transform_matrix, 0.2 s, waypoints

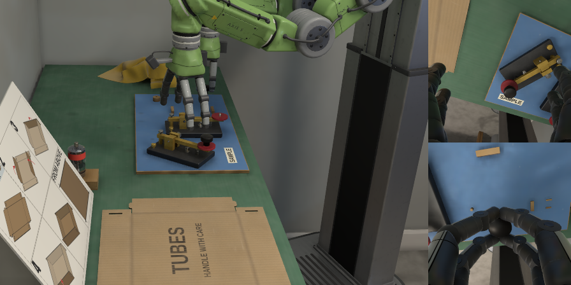R 394 -173 86, 1 0 -100, -44 -90 0, 0, tips 19 -6 145, 18 6 145, -18 7 145, -18 -8 146. L 608 148 167, 0 0 -100, 0 -100 0, 126, tips 18 74 147, 18 -74 147, -18 -74 147, -18 74 147. Base. Camera 1150 1320 705, -42 -80 -43, -89 45 5
right matrix: 0.897 -0.441 0.010 0.394 -0.441 -0.897 0.000 -0.173 0.009 -0.004 -1.000 0.086; gripper: 0.000; thumb: 0.019 -0.006 0.145; index: 0.018 0.006 0.145; middle: -0.018 0.007 0.145; ring: -0.018 -0.008 0.146
left matrix: 1.000 0.000 -0.002 0.608 0.000 -1.000 0.000 0.148 -0.002 0.000 -1.000 0.167; gripper: 0.126; thumb: 0.018 0.074 0.147; index: 0.018 -0.074 0.147; middle: -0.018 -0.074 0.147; ring: -0.018 0.074 0.147
base: 0.000 0.000 0.000

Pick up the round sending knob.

right matrix: 0.984 -0.179 0.000 0.399 -0.179 -0.984 0.001 -0.145 0.000 -0.001 -1.000 0.101; thumb: 0.018 0.001 0.142; index: 0.018 -0.007 0.139; middle: -0.018 -0.006 0.139; ring: -0.018 0.007 0.139
left matrix: 1.000 0.000 -0.001 0.608 0.000 -1.000 0.000 0.148 -0.001 0.000 -1.000 0.167
base: 0.000 0.000 -0.001
